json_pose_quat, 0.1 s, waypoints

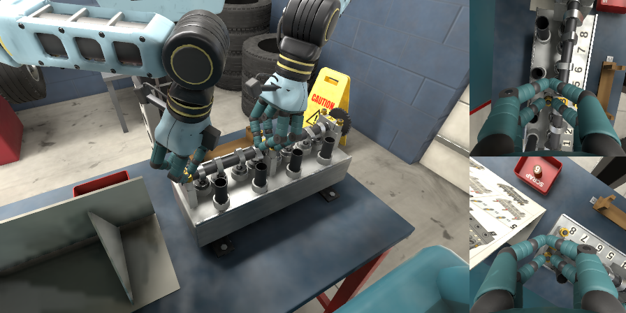R 462 -132 194, -24 -16 -96, -55 84 0, 0, tips 19 -7 128, 19 4 127, -19 11 130, -19 -11 130. L 478 44 192, 4 -28 -96, -99 -11 -1, 0, tips 19 7 128, 19 -5 127, -19 -11 130, -19 13 130. Base. Camera 796 -201 509, -66 35 -66, 48 88 0
{"right": {"position": [0.462, -0.132, 0.194], "rotation": [0.140, 0.282, -0.948, 0.043], "gripper": 0.000, "thumb": [0.019, -0.007, 0.128], "index": [0.019, 0.004, 0.127], "middle": [-0.019, 0.011, 0.130], "ring": [-0.019, -0.011, 0.130]}, "left": {"position": [0.478, 0.044, 0.192], "rotation": [0.092, 0.736, -0.662, 0.108], "gripper": 0.000, "thumb": [0.019, 0.007, 0.128], "index": [0.019, -0.005, 0.127], "middle": [-0.019, -0.011, 0.130], "ring": [-0.019, 0.013, 0.130]}, "base": [0.000, 0.000, 0.000]}

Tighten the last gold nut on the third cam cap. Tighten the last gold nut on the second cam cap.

{"right": {"position": [0.459, -0.126, 0.193], "rotation": [0.146, 0.082, -0.986, 0.012], "thumb": [0.019, -0.002, 0.125], "index": [0.019, -0.005, 0.123], "middle": [-0.019, -0.005, 0.122], "ring": [-0.019, 0.007, 0.121]}, "left": {"position": [0.471, 0.045, 0.191], "rotation": [0.120, 0.574, -0.805, 0.087], "thumb": [0.019, -0.001, 0.124], "index": [0.019, 0.008, 0.121], "middle": [-0.019, 0.009, 0.120], "ring": [-0.019, -0.008, 0.120]}}
